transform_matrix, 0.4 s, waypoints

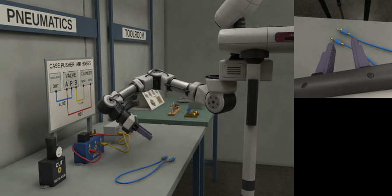R 525 136 118, -74 -27 -62, -35 94 0, 31. Base. Camera 131 1395 468, 30 -94 -14, -95 -30 -1
matrix: -0.582 -0.348 -0.735 0.525 -0.218 0.938 -0.271 0.136 0.783 0.003 -0.622 0.118; gripper: 0.031
base: 0.000 0.000 0.000

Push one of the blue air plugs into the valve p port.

matrix: -0.432 -0.730 -0.530 0.505 -0.466 0.684 -0.562 0.138 0.773 0.005 -0.635 0.106
